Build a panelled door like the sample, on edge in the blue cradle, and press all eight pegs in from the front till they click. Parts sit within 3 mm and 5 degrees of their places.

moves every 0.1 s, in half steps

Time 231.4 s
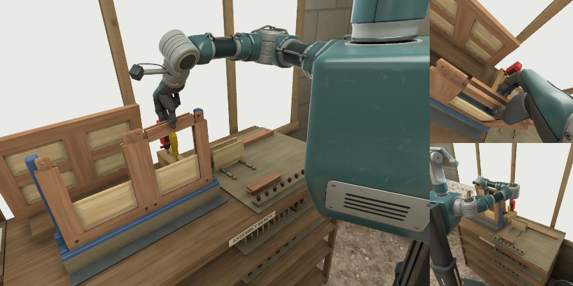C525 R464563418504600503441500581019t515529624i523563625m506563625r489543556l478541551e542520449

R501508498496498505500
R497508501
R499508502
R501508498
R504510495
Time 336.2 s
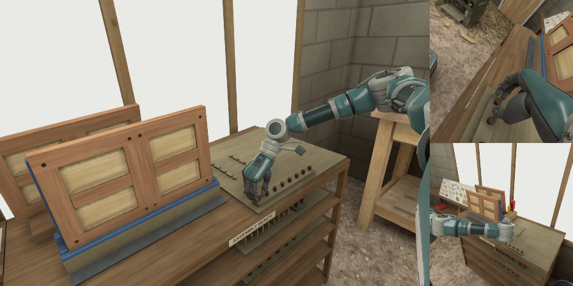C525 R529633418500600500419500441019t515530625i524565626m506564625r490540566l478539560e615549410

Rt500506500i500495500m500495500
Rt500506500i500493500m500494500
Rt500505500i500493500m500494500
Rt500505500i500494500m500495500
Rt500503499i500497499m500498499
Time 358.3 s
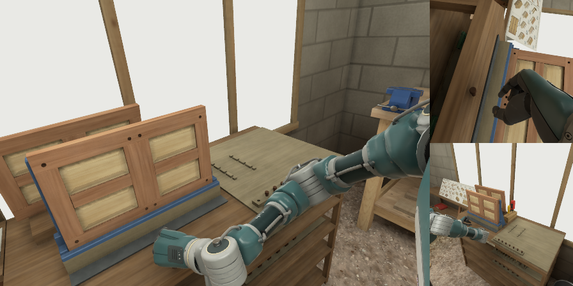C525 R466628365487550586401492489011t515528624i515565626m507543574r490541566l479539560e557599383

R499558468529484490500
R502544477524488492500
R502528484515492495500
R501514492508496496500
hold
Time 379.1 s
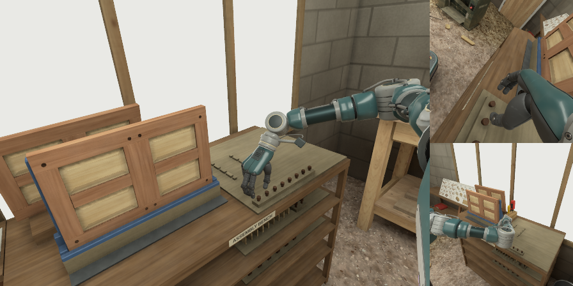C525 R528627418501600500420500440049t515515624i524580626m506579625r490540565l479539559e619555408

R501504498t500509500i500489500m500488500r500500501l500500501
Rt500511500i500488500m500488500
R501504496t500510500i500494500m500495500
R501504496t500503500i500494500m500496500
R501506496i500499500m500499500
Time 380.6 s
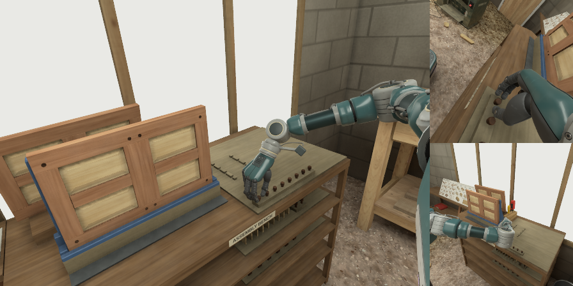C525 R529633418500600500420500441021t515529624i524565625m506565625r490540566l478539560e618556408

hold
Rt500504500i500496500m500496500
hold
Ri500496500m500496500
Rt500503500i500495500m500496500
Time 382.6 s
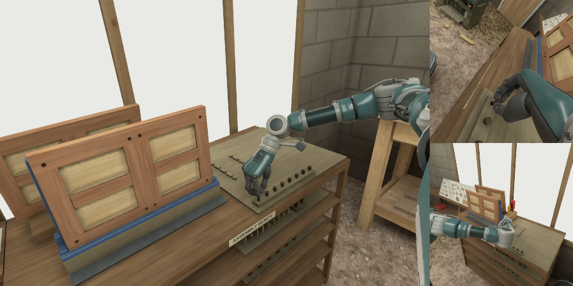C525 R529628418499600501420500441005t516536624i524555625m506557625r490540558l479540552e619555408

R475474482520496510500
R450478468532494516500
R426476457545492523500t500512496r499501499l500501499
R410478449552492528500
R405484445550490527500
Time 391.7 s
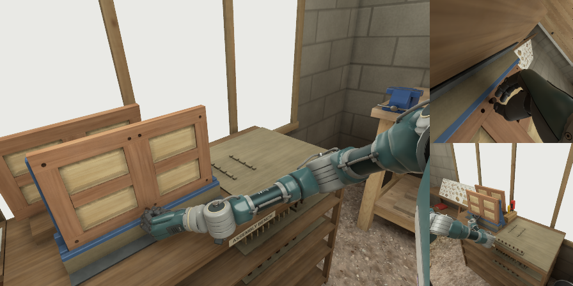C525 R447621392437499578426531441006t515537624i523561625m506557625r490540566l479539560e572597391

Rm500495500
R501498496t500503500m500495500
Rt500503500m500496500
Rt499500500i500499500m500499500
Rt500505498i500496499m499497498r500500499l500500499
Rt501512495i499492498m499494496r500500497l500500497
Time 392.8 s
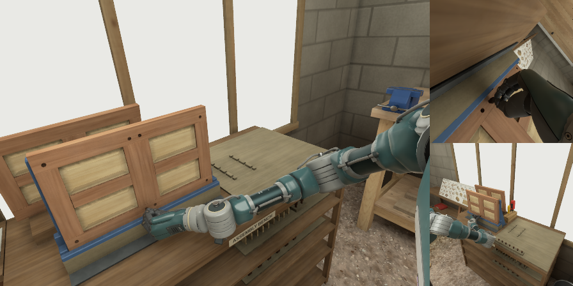C525 R447621391437499578426531441000t517545622i523556624m506551624r490540562l479540556e572597392

Rt499487502i500505501m500511501r500501503
Rm500510501
Rt499492501r500500502l500500502
hold
Rl500499501
Rt500504500i500497500m500497500
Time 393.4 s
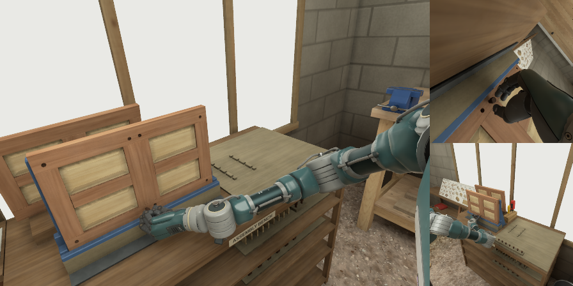C525 R447621391437499578426531441014t515533624i523561625m506561625r490540566l479540560e572597392

Rt500505500i500495500m500495500
Rt500505500i500495500m500495500
Rt500504500i500495500m500495500
Rt500504500i500495500m500495500
Rt500504500i500495500m500495500
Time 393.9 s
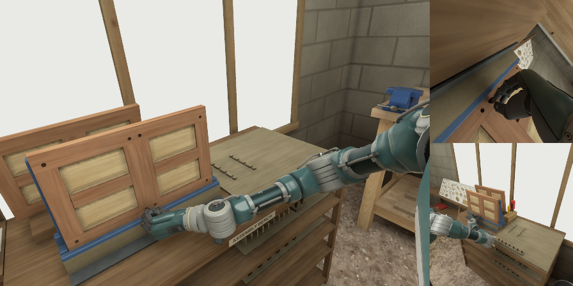C525 R447621391437499578426531441000t515539624i524554626m506554625r490540566l479539560e572597392

Rt500504500i500496500m500496500
Rt500506498i499496498m500497498
Rt501515494i498491497m499492496r500500497l500500498
Rt502517493i498491496l501500497
Rt501507498i499496499m500496499r500500497l501501497
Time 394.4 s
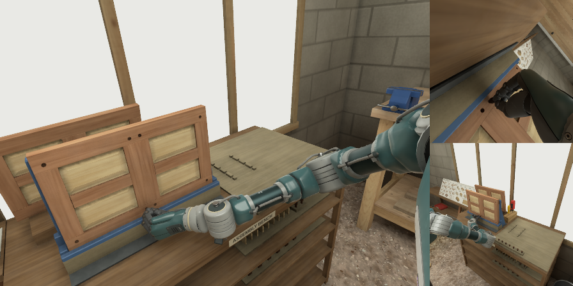C525 R447621391437499578426531441000t515543624i524550625m506550625r490540564l479539558e572597392

Rt500503499i499498499m500499499r500500497l501501497
Rm500499499r500500497
Rr500501498l500500498
Rl500501499
R497498501
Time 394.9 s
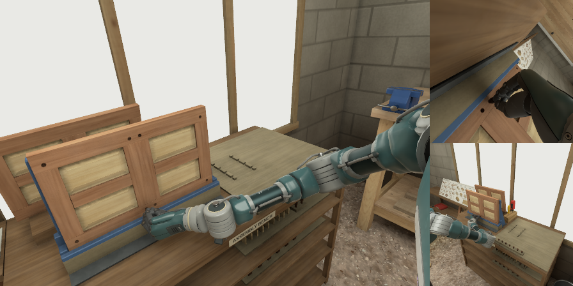C525 R447621391437499578426531441000t515542624i524550625m506551625r490541560l479540554e572597392

R492498505
R489496511502502501500
R491496514
R491494518l500499501
R490494520500500500500
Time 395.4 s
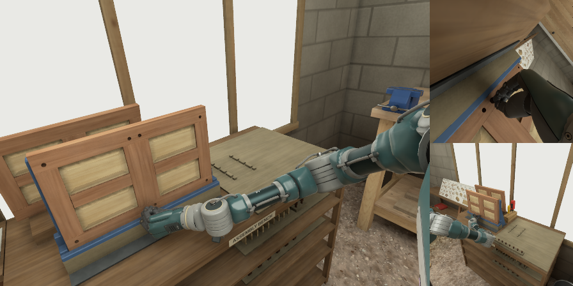C525 R446621393437499578426531441000t515542624i523550625m506551625r490541560l479540555e571597391

R490494522t500504499i500499500m500498500
R491494518
R493494519t500504499
R494494517
R501494503t500504499i500501500r500500501
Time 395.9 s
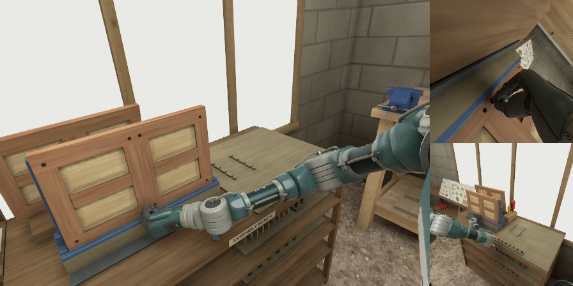C525 R445621394437500577426531440000t514541624i523548625m506550625r490541560l479540555e570596392

R509496488
R507498486
R507498488
Ri500498499
hold
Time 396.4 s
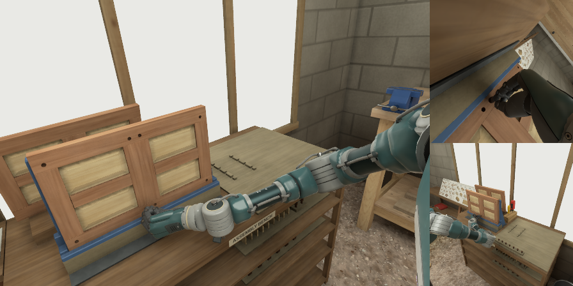C525 R446621393438499578425531441000t515542624i524550625m506550625r490541561l479540555e571597392

Rt500503498
Ri499498500
R500500496
Ri499498499
Rt500504499r500500499
R501498496
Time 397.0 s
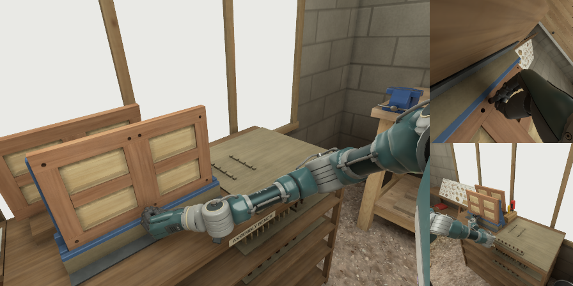C525 R446621392438499578425531441000t515541624i524550625m506550625r490541561l479540555e571597391

hold
hold
R515496501493502495500t500502499i500499500m500500499r500500501
R533490504485504490500t500496500i500505501m500506500r500500502l500500502
R562484510471506485500t500489500i501512501m500513500r500498503
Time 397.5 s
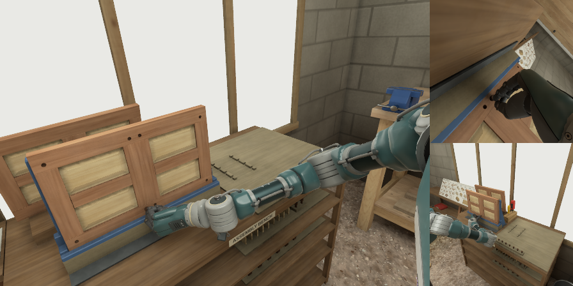C525 R451620393439508579426530440000t515540624i524553626m506553625r490541562l478540556e573595394

R587480518459508478500t499487501i500513500m500514501r500498503
R607480527452510474500m500509500r500500502l500500502
R615480535449510470500t500495500r500500502
R619486540449510470500t501499500
R620488545448510472500i500501500r500500502l500500501
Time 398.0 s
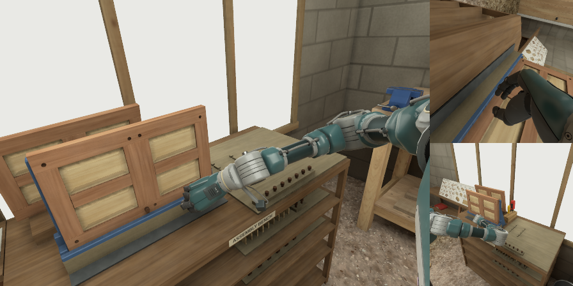C525 R480617401453554570426520435021t515529624i524564626m506565625r491539565l478540559e594575408

R617492546450510473500l501499501
R614496549452510474500
R609500551454510474500
R606504553454512474500
R606510553452512474500
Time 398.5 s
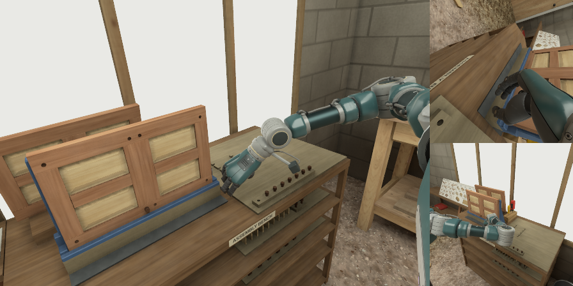C525 R508619412472584546424510435021t515529624i524565626m506565625r491540566l479539560e616554409

R606516553452510474500
R599522550452510474500
R589528546452510474500
R570526535459508478500
R548518520470506484500
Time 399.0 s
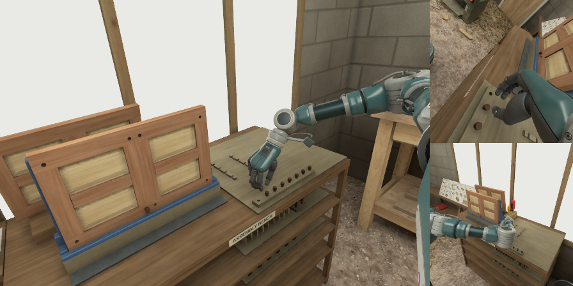C525 R534626424496600505420500440021t515529624i524565626m506565625r491540566l479539560e624550407

R525510507485504490500
hold
R501500498499500497500
hold
hold
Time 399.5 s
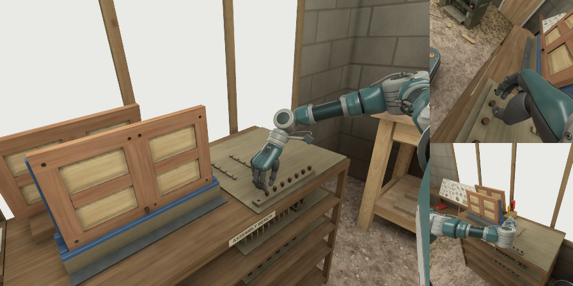C525 R536627424500600500420500440021t515529624i524565626m506565625r491540566l479539560e622551407

hold
R501498496
R501500496
R501506496
R501512498
R501520498
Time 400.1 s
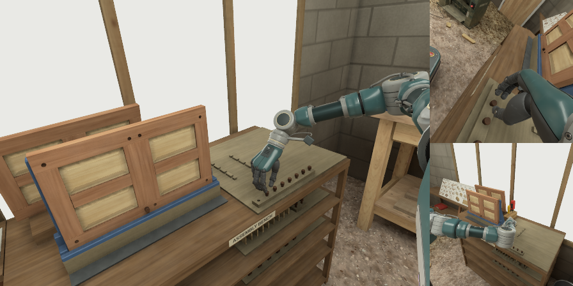C525 R537628424500600500420500440021t515529624i524565626m506565625r491540566l479539560e622552408

R501524496
R501522496
R501514496t500503500i500496500m500497500
Rt500505500i500494500m500495500
hold
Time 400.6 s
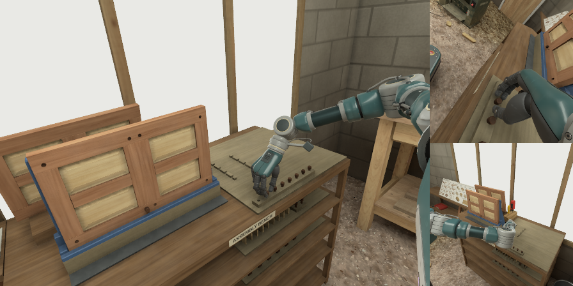C525 R537633424500600500420500440018t515530624i524563626m506563625r491540566l479539560e621553408

Rt500504500i500494500m500495500
Rt500504500i500494500m500495500
Rt500504500i500494500m500495500
Rt500501500i499498500m500499500
R501500498t501507497i499497498m500498498r499501499l500500499
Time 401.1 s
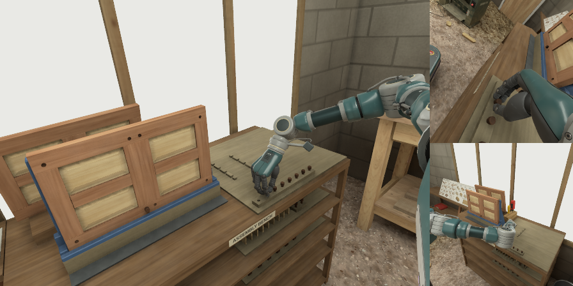C525 R537633424500600500420500441007t515534625i525555626m507557626r491540566l479539560e621553408

Rt501513495i498495497m499496497r500500497l500500498
Rt501515495i498493497m499494497l501500497
Rt501511497i498494498r500500497
Rt501508498i499495498m500496498r500500497l501500497
Rr500500497
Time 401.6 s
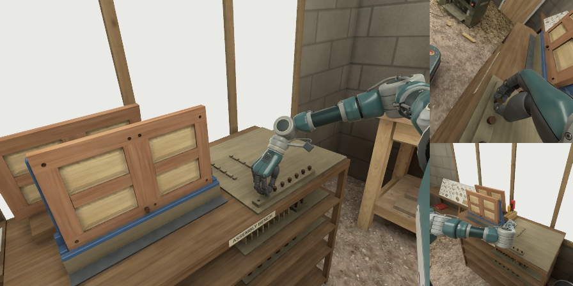C525 R537633424500600500420500440005t515536624i524556625m506557625r490540562l480539556e621553408

R501492498r500500497l500500498
R501484498r500500497l500500498
R500472496
R496466494504500501500r499501498l500501498
R483470487512498507500
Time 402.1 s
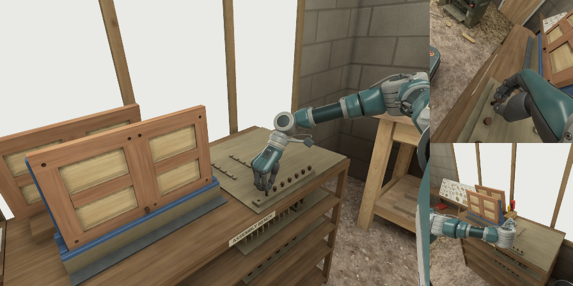C525 R537629424500600500420500440005t515536624i524555625m506557625r491539559l479539553e623552407

R465476479525496514500
R437476464540494519500r500501499l500501499
R418476452548492525500
R409480447548490526500e478506509
R413488448544490525500t502510496i499495498m500495498r500501499l500501499
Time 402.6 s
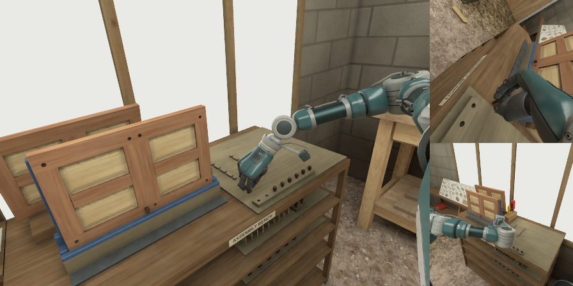C525 R519623416482592534423508437005t515536624i524555625m506557625r490541557l478541552e622551408

R412494450543492522500t502512496i498494498m500494498
R412500450543492522500t502513496i498493498r500501499
R407500450542492524500r500502499e446574501
R400504448546490526500e434602488
R390508446552492528500m500493497
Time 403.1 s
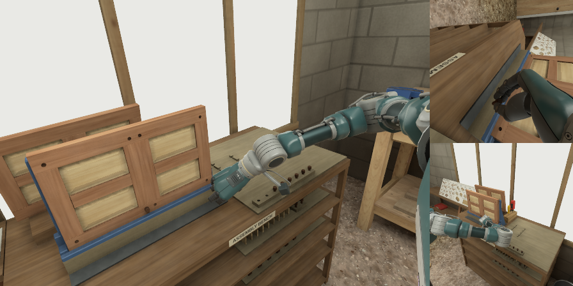C525 R494622405461567563425517436005t515536624i524555626m506557625r490543556l478542551e607567409

R383508448557492530500
R382510451557492530500
R387512460557490530500
R395510467557490530500
R417508476548492525500
